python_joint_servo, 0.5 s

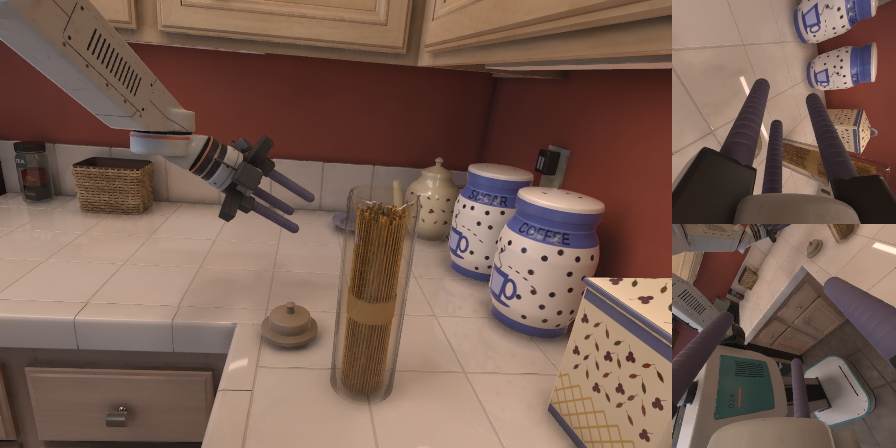R joints 156 69 45 127 8 -52 133, 433 -72 288, 1 94 -34, 100 -3 -5, 116. L joints 149 -8 -54 119 129 -51 158, 595 588 176, 80 26 -53, 57 -7 82, 51. Torso joints 677. Camera 603 -97 402, 9 94 -34, 99 -6 8
right.servo_j([2.715, 1.210, 0.780, 2.223, 0.138, -0.907, 2.313])
right.gripper.move(0.116)
left.servo_j([2.608, -0.131, -0.936, 2.075, 2.258, -0.893, 2.763])
left.gripper.move(0.051)
torso.move(0.677)

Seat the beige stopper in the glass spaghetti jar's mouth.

right.servo_j([2.714, 1.212, 0.779, 2.226, 0.136, -0.906, 2.312])
left.servo_j([2.681, 0.001, -0.670, 1.944, 2.057, -0.336, 2.915])
left.gripper.move(0.039)
torso.move(0.678)
